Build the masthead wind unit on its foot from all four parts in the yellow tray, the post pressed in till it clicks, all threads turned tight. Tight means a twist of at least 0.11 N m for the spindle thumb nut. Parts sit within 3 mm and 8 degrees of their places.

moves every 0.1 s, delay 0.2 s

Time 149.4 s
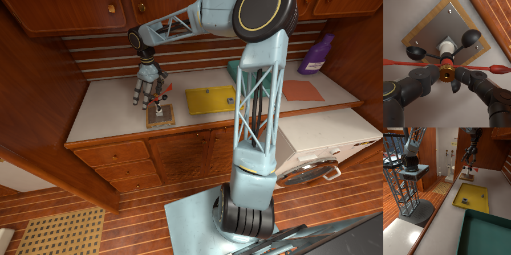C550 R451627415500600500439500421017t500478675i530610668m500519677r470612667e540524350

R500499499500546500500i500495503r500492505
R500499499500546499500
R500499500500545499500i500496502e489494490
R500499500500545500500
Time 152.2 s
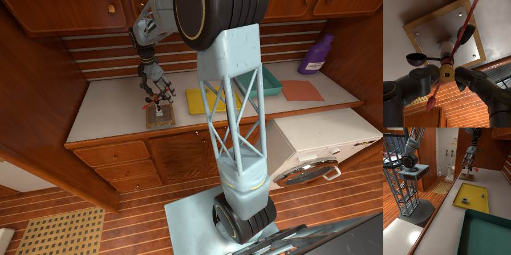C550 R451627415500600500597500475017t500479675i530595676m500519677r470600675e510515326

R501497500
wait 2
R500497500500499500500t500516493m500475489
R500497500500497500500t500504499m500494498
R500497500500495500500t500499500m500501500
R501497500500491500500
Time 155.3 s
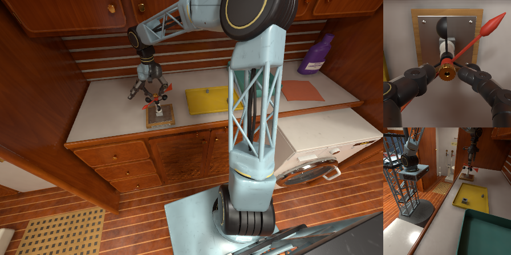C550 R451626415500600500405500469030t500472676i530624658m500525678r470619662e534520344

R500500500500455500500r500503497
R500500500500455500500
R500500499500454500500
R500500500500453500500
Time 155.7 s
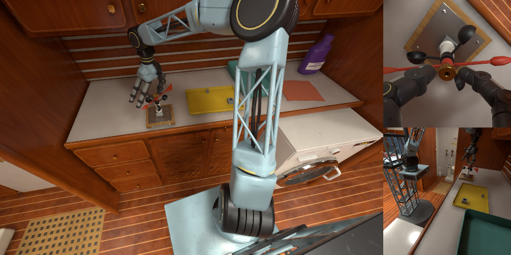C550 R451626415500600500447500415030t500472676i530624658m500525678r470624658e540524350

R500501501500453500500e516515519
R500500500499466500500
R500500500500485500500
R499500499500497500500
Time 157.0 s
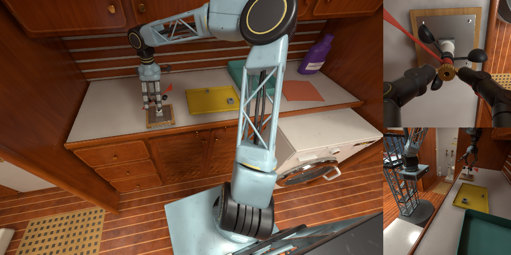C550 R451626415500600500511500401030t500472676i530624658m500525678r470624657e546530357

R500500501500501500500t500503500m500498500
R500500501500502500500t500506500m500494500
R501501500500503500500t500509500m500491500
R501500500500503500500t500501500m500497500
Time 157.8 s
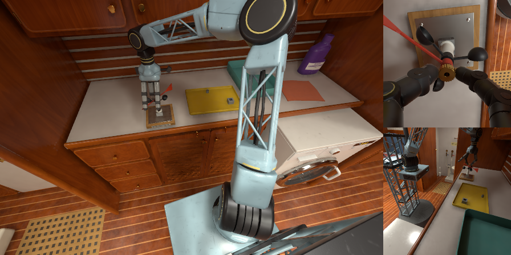C550 R451627415500600500503500400020t500477676i530623658m500520678r470624658e546530356

R500499500500546500500t500525489i500492506m500464482r500492506
R500499500500546500500i500492505m500465482r500492506
R501499500500546500500i500492505r500492505e487490486
R501499499500546500500i500492505r500492505
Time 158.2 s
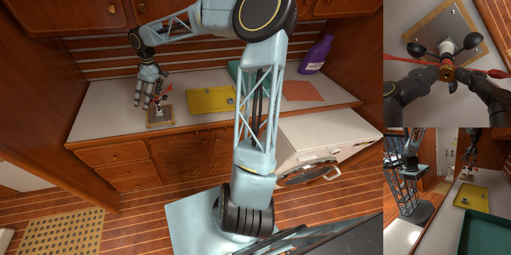C550 R451627415500600500441500420018t500478675i530612667m500519677r470613667e539524349

R500499499500545500500i500492505r500492505
R500499499500545499500i500492505r500492505
R501499500500546499500i500491504r500492504
R501499500500546500500
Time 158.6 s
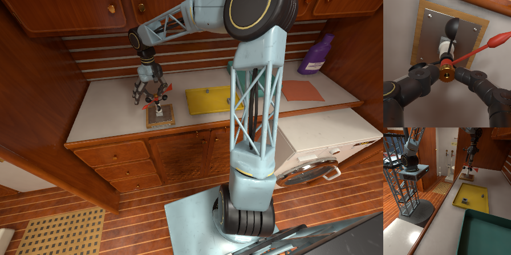C550 R451627415500600500403500476018t500478675i530603673m500519677r470603673e533520344

R500498499500545500500i500495502e490495490
R500499499500545500500r500496501
R500499499500544500500
R500498499500544500500
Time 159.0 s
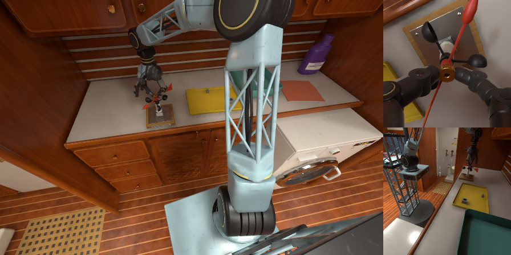C550 R451627415500600499406500535018t500478675i530596675m500519677r470597675e529519340

R500499500500544499500
R500499499500544499500
R500498499500543500500e493497493
R500498500500543500500
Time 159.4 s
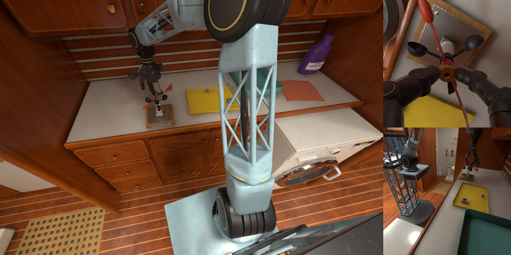C550 R451627415500600500456501590018t500478675i530595676m500519677r470594676e523516335

R500499500500544500500
R500499499500544500500
R500498499500543500500
R500498500500543500500
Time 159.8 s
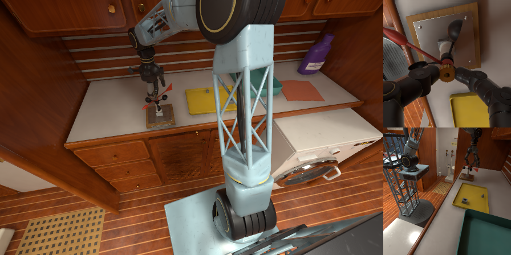C550 R451627415500600500521500598018t500478675i530595676m500519677r470594676e519516332

R500498500500544500500
R500498500500543500500
R500498500500541500500
R500498500500536500500e496500497
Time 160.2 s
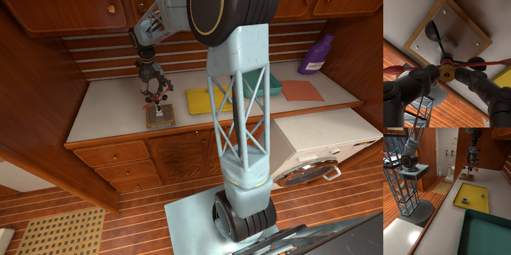C550 R451627415500600500571500571018t500478675i530595676m500519677r470594676e516515330

R500498500500530500500
R500498500500525500500
R500498500500521500500
R500498500500519500500
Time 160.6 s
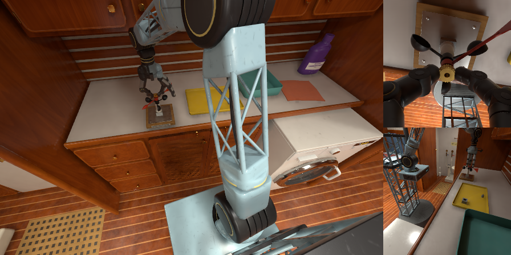C550 R451627415500600500597500523018t500478675i530595676m500519677r470594676e513515328

R500498500500518500500
R500498500500518500500
R500498500500518500500
R500498500500519500500
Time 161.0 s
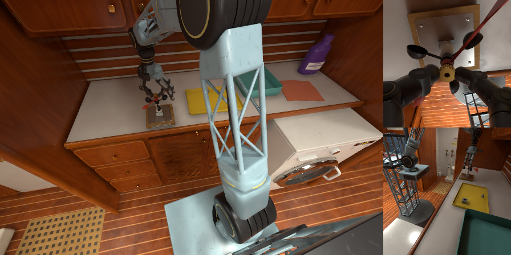C550 R451627415500600500600500495018t500478675i530595676m500519677r470594676e511515327

R500498500500519500500
R500498500500518500500
R500498500500518500500
R500499500500519500500
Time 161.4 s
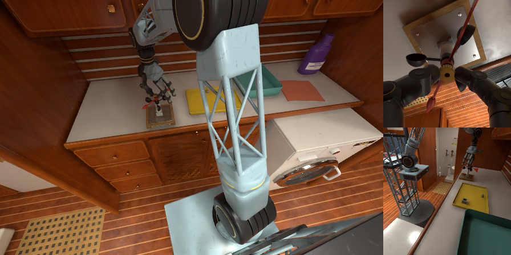C550 R451627415500600500595500467017t500479675i530595676m500519677r470594676e510515326

R501499500500519500500
R500498500500515500500
R500498500500510500500
R500499500500508500500
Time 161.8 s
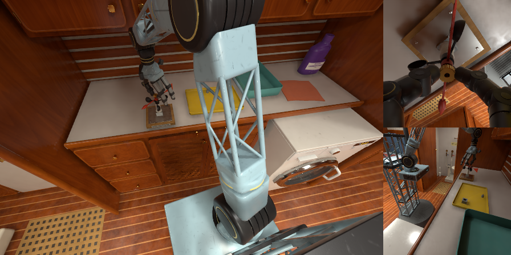C550 R451627415500600499583499444017t500479675i530595676m500519677r470594676e508515325

R500500500500497500500
hold
hold
hold
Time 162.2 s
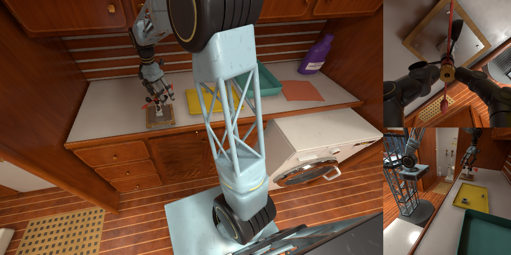C550 R451627415501600499583499444017t500479675i530595676m500519677r470594676e508515325

hold
R500499500500503500500
R500499500500506500500
R500500500500507500500
R500499500500507500500
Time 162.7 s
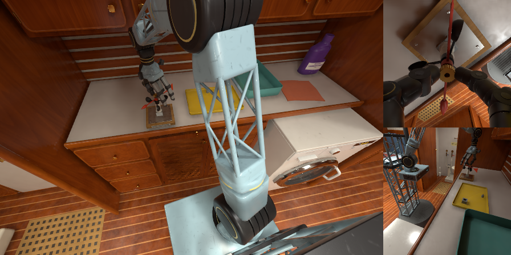C550 R451627415501600499581499441017t500479675i530595676m500519677r470594676e508515325

R500500500500500500500
hold
hold
hold
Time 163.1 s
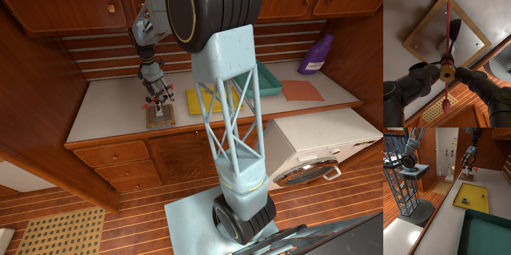C550 R451627415501600499580499440017t500479675i530595676m500519677r470594676e508515325

hold
R500499500t500522491m500467484
R500498500t500510496m500484494
Rt500499500m500499500
Rm500501500
hold
R500498500t500499500
R500490500t500498500i500502499m500501500r500502499
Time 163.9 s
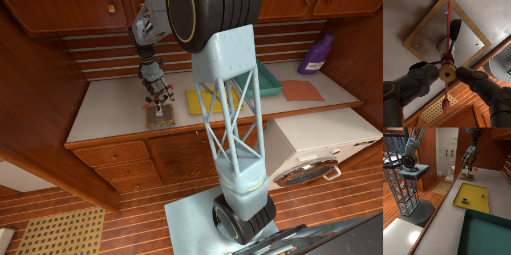C550 R451627415501600499580499440022t500477675i530595676m500522678r470594676e508515325

R501481499500499500500t500494500i500507497m500505499r500507497
R504475493503495499500t500490500i500516492m500510499r500515492
R508475486505491498500t500489500i500517490m500512500r500521488
R512481479507487498500i500516489r500519488
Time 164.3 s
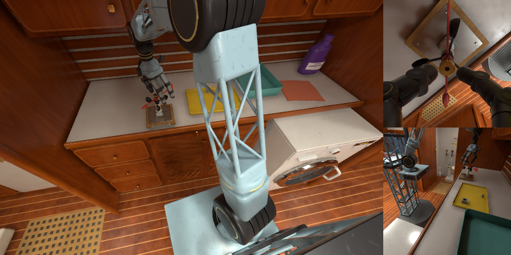C550 R451621415501600500580499441028t500473676i530599674m500524678r470598674e508514324

R514489478508484497500i500514489r500515489
R514495477509483497500i500511492m500501500r500509493
R513496476509484497500
R514496476509484497500i500503498r500503498
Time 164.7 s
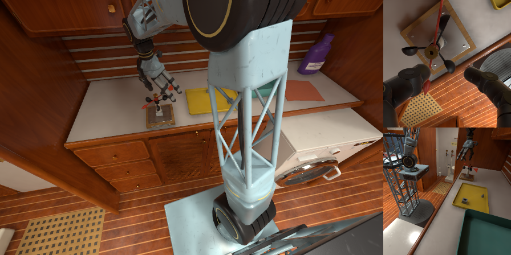C550 R456614406503599512591502459047t500464676i530619661m500534678r470620661e515508311

R514496476508484497500i500501499r500501499
R513496478508485497500
R511497481507487497500
R508498486505490498500i500502498
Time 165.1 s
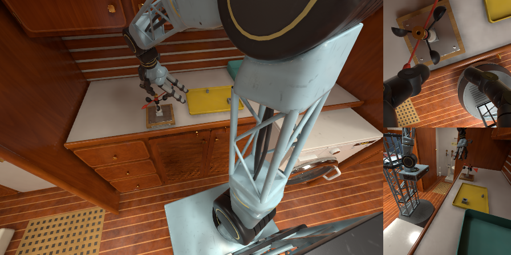C550 R463613396502596527599502485047t500464676i530623658m500534678r470624657e527502293

R506498491503494498500
R503499496501497499500
hold
hold
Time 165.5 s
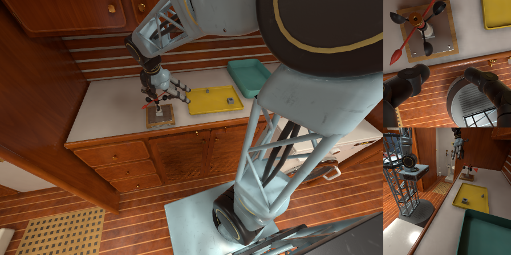C550 R465612391501595532600500496047t500464676i530623659m500534678r470624657e531501286

R500500500
hold
hold
hold
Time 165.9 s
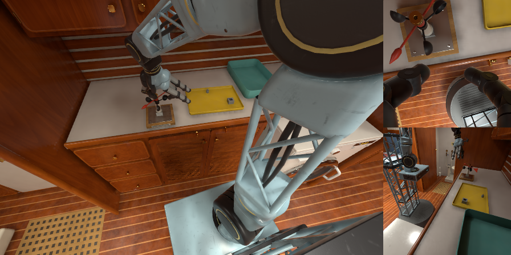C550 R465612391501595532600500496047t500464676i530623659m500534678r470624657e531501286

hold
hold
hold
hold
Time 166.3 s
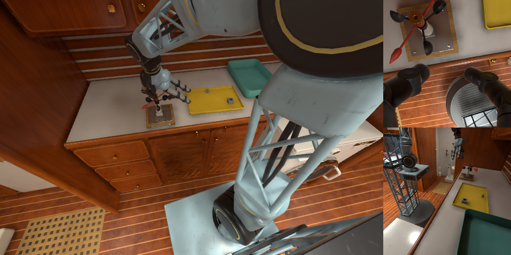C550 R465612391501595532600500496047t500464676i530623659m500534678r470624657e531501286

hold
hold
hold
hold
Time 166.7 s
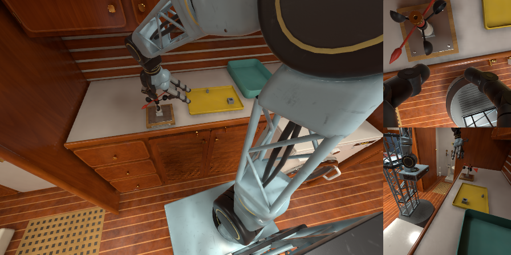C550 R465612391501595532600500496047t500464676i530623659m500534678r470624657e531501286

done
